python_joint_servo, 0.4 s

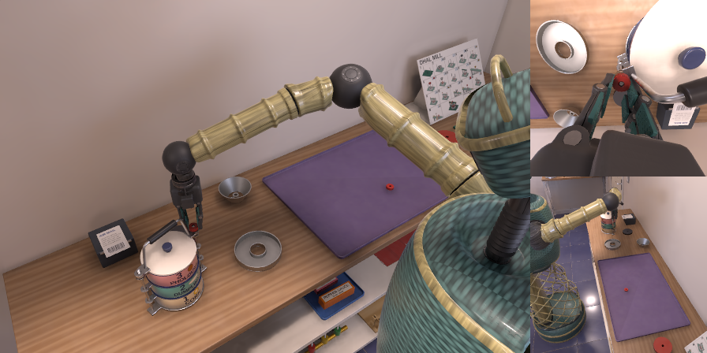R joints 109 4 69 82 -67 -75 -79, 750 204 207, -1 0 -100, 50 87 -1, 25. Torso joints 729. Base. Camera -46 583 1087, 59 -49 -65, -65 -76 -3
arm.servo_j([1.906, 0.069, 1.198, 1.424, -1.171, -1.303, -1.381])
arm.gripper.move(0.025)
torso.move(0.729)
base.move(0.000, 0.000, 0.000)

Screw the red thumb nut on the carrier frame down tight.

arm.servo_j([1.963, 0.065, 1.128, 1.460, -1.105, -1.238, -0.782])
arm.gripper.move(0.000)
